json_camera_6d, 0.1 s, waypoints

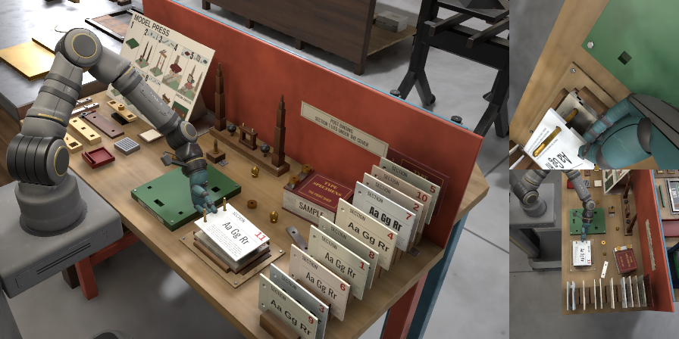R -99 104 1234, 57 52 -63, -11 81 58, 0, tips 12 33 104, 17 44 104, 2 43 104. Base. Camera 1765, 3 -80 -60
{"arm": {"position": [-0.099, 0.104, 1.234], "rotation": [-0.813, 0.262, -0.520, -0.108, 0.810, 0.577], "gripper": 0.000, "thumb": [0.012, 0.033, 0.104], "index": [0.017, 0.044, 0.104], "middle": [0.002, 0.043, 0.104]}, "base": [0.000, 0.000, 0.000]}

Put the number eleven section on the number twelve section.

{"arm": {"position": [-0.100, 0.112, 1.240], "rotation": [-0.812, 0.267, -0.518, -0.107, 0.806, 0.583], "gripper": 0.000, "thumb": [0.018, 0.065, 0.086], "index": [0.016, 0.023, 0.093], "middle": [0.004, 0.033, 0.099]}, "base": [0.000, 0.000, 0.000]}
